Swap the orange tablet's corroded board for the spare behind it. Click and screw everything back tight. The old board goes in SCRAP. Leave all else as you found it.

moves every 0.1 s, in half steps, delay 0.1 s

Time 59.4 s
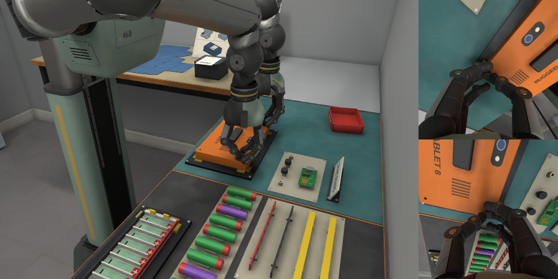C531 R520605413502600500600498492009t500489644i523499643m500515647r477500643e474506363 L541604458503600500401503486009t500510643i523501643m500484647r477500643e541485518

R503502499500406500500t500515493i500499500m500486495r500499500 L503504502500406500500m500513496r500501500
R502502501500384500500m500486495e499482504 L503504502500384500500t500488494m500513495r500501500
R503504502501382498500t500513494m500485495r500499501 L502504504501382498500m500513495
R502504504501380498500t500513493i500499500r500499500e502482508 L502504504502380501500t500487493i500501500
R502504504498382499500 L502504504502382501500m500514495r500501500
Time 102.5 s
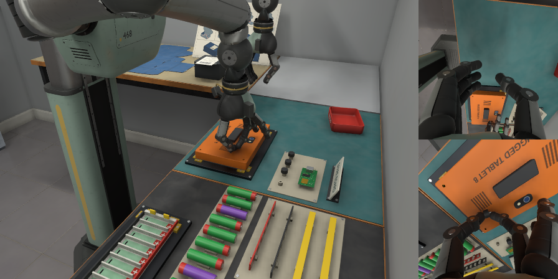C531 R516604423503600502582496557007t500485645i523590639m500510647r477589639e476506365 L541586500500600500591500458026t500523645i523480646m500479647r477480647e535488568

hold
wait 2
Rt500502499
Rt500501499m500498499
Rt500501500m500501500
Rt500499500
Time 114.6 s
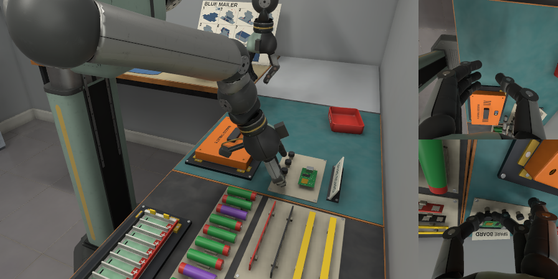C531 R540611398544589506501493600010t500484645i523578645m500512646r477578645e456517348 L541586500500600500591500458026t500523645i523480646m500479647r477480647e535488568

hold
R499496502
hold
R499496502
R497498501
R497500501
R497504501
R499504502
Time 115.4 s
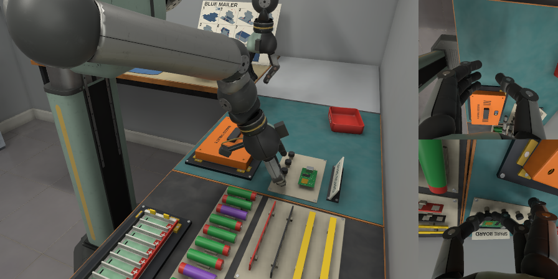C531 R540611399544589506501493600010t500484645i523578645m500512646r477578645e456517348 L541586500500600500591500458026t500523645i523480646m500479647r477480647e535488568

R499504502
R497498501
hold
hold
hold
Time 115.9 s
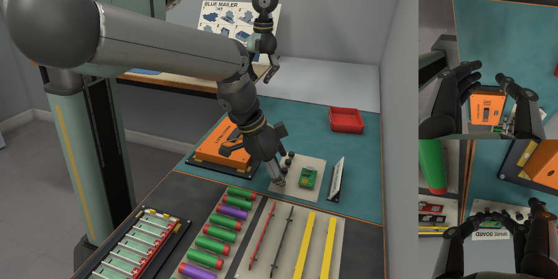C531 R540611399544589506501493600010t500484645i523578645m500512646r477578645e456517348 L541586499500600500591500458026t500523645i523480646m500479647r477480647e535488568

hold
hold
hold
R499496502497500501500
R500494500
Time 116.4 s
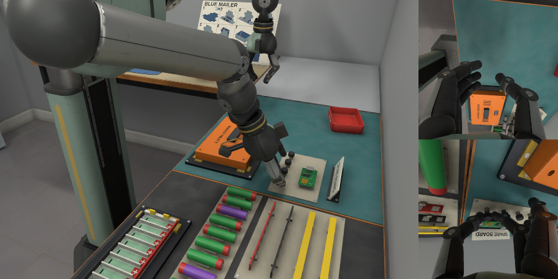C531 R540611399544589506501493600010t500484645i523578645m500512646r477578645e456517348 L541586499500600500591500458026t500523645i523480646m500479647r477480647e535488568

R503496499
hold
R498502499
R497504501
R497504501
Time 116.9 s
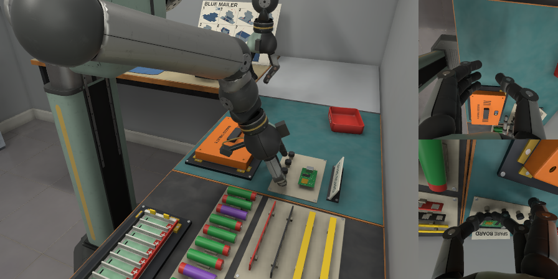C531 R540611399544590505501494600010t500484645i523578645m500512646r477578645e457517349 L541586500500600500591500458026t500523645i523480646m500479647r477480647e535488568

R497506501
R497498501
hold
hold
hold
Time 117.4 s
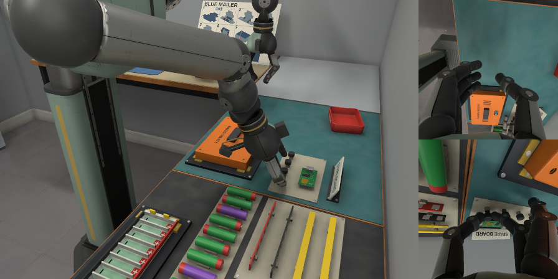C531 R540611398544590505501494600010t500484645i523578645m500512646r477578645e457517349 L541586500500600500591500458026t500523645i523480646m500479647r477480647e535488568

hold
hold
hold
hold
R498496499503500499500
hold
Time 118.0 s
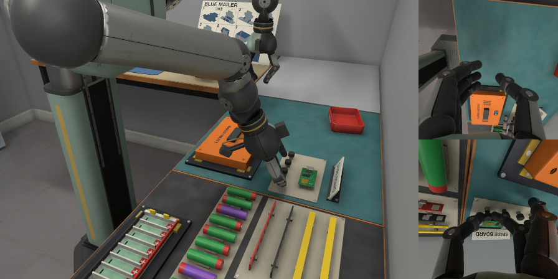C531 R540611399544590505501494600010t500484645i523578645m500512646r477578645e457517349 L541586500500600500591500458026t500523645i523480646m500479647r477480647e535488568

R496496499
R496500499
R497502501
R497504501
R498504499t500510496m500488496
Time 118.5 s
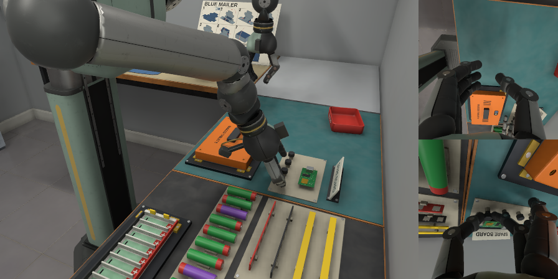C531 R540611398544589506501493600010t500484645i523578645m500512646r477578645e456517348 L541586500500600500591500458026t500523645i523480646m500479647r477480647e535488568

R498504499
R500504500
hold
Rt500508497m500486494
hold
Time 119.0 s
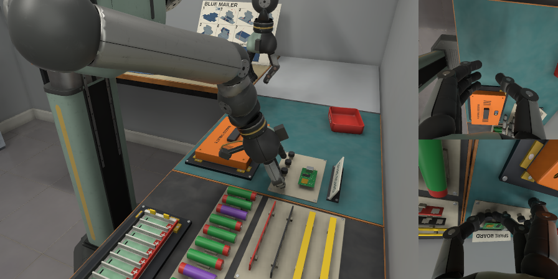C531 R540612398544589506501493600010t500486644i523578645m500513647r477578645e456518348 L541586500500600500591500458026t500523645i523480646m500479647r477480647e535488568

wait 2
Rt500507497m500488495
Rt500503499m500494498
Rt500499500m500500501
Rm500501500
Rt500499500
Rt500499500m500501499
